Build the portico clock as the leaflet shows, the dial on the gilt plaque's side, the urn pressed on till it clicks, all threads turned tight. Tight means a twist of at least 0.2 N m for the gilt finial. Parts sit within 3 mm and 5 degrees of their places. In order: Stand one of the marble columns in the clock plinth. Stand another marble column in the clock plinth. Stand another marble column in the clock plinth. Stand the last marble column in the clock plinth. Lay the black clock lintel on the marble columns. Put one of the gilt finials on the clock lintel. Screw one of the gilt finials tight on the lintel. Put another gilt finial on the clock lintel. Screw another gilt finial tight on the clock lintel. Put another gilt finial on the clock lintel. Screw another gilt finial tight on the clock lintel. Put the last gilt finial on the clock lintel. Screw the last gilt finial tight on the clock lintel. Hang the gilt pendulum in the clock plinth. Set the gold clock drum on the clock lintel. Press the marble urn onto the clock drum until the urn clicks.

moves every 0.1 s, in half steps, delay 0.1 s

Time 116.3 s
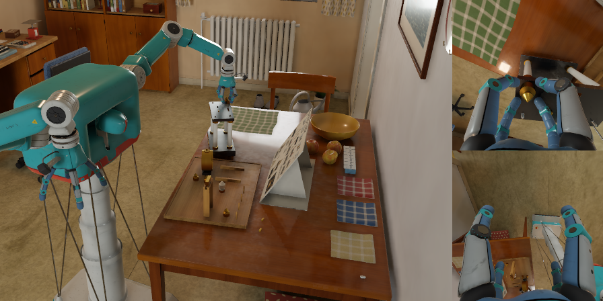C529 R411662494500600500455500589126t500427623i572500623m500572623r428500623e344636499 L509722782500600500595500468038t500526623i525500623m500475623r474500623e444639768

L500498500502384500500
L498498500500384500500
L498496500500384498500
L500496500502382500500
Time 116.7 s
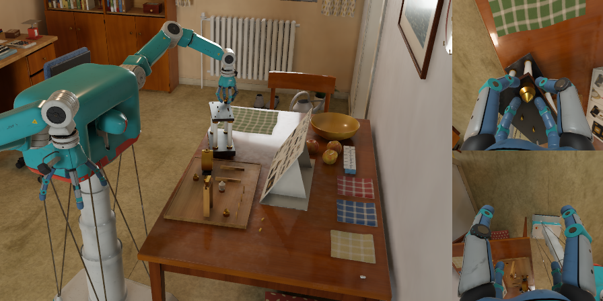C529 R412662494500600500455500589126t500427623i572500623m500572623r428500623e344636499 L509722782500600500586500551038t500526623i525500623m500475623r474500623e444639768

L500498500502382500500
L500498500502384500500
L498498500500384500500
L498498500500384498500
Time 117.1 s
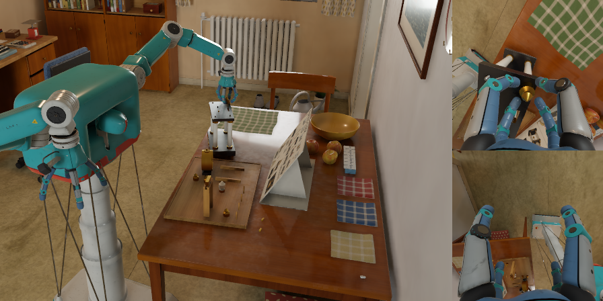C529 R412662494500600500455500589126t500427623i572500623m500572623r428500623e344636499 L509722782500600500517500599038t500526623i525500623m500475623r474500623e444640768

L500498502502384498500
L500498502502384500500
L498498500500384500500
L498498500500384500500t500492500i494500500m500507500r506500500
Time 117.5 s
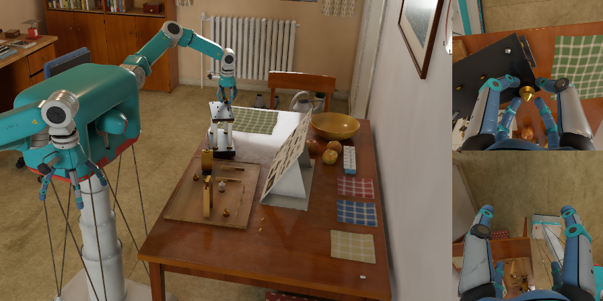C529 R412662494500600500455500589126t500427623i572500623m500572623r428500623e344636499 L509722782500600500436500577038t500526623i525500623m500475623r474500623e444639768

L500502500500382500500t500488500i489500500m500512500r511500500
L500506500502400500500i489500500r512500500
L498504500502446500500t500493497i491500497m500509496r509500497
L500498500500484500500t500486491i481500489m500519488r518500489
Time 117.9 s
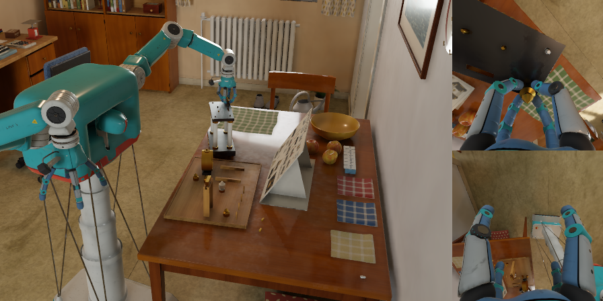C529 R411662494500600500455500589126t500427623i572500623m500572623r428500623e344636499 L509722782500600501402500521021t500517624i518500624m500483624r483500624e444640768

Lt500484489i478500486m500522485r521500486
L500498500t500488493i483500490m500518490r516500491
L500496500500516498500t500483490i476500485m500524485r522500486
L500496500500556498500t500482489i476500484r523500485
